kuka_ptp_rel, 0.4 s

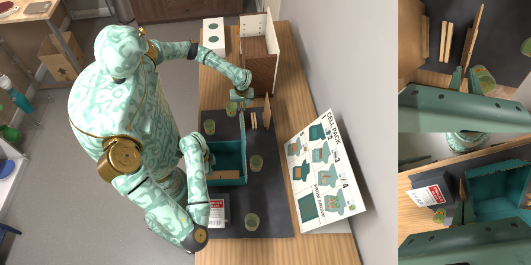R joints 49 37 -75 142 99 -139 -35, 272 -126 182, 20 0 -98, 0 100 0, 2. L joints 45 47 -61 95 91 -101 -17, 430 279 81, 1 -1 -100, -100 0 -1, 16. Torso joints 491. Base. Camera 351 -621 1158, -10 57 -81, 99 1 -12

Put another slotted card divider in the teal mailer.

R: GRIP(0.0)
L: PTP_REL {A1 -0.39, A2 -0.23, A3 -0.03, A4 -0.46, A5 -0.82, A6 0.77, A7 -0.51}
